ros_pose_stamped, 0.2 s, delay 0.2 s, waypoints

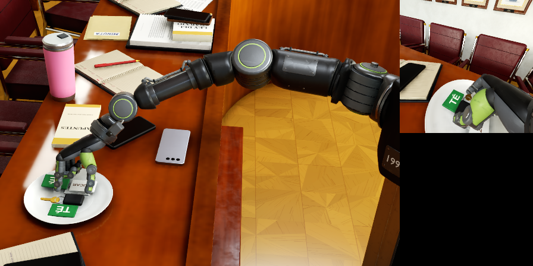R 595 -519 50, 33 37 -87, 73 -69 -1, 36, tips 16 14 113, 17 83 113, 6 50 70, -12 46 63, -26 44 58. Camera 1090 443 912, -56 -61 -56, -76 65 4
pose: {position: {x: 0.5954, y: -0.5192, z: 0.0503}, orientation: {x: -0.888, y: -0.381, z: -0.234, w: 0.108}}
gripper: {position: 0.0363}
thumb: {thumb_x: 0.0163, thumb_y: 0.0138, thumb_z: 0.1133}
index: {index_x: 0.0167, index_y: 0.0829, index_z: 0.1128}
middle: {middle_x: 0.0063, middle_y: 0.0497, middle_z: 0.0703}
ring: {ring_x: -0.0120, ring_y: 0.0461, ring_z: 0.0634}
little: {little_x: -0.0262, little_y: 0.0440, little_z: 0.0579}

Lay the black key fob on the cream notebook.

pose: {position: {x: 0.5942, y: -0.5194, z: 0.0418}, orientation: {x: -0.890, y: -0.374, z: -0.237, w: 0.109}}
gripper: {position: 0.0350}
thumb: {thumb_x: 0.0163, thumb_y: 0.0157, thumb_z: 0.1133}
index: {index_x: 0.0167, index_y: 0.0839, index_z: 0.1128}
middle: {middle_x: 0.0063, middle_y: 0.0498, middle_z: 0.0705}
ring: {ring_x: -0.0120, ring_y: 0.0461, ring_z: 0.0635}
little: {little_x: -0.0262, little_y: 0.0440, little_z: 0.0580}
